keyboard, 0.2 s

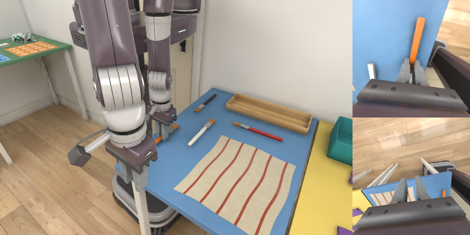R -87 369 292, 0 100 1, -79 -1 61, 24. L -50 501 599, 0 100 1, -81 0 59, 13. Base. Camera 518, 0 58 82, 100 0 0

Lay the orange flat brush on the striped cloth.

L> d10 r29 s7 x13
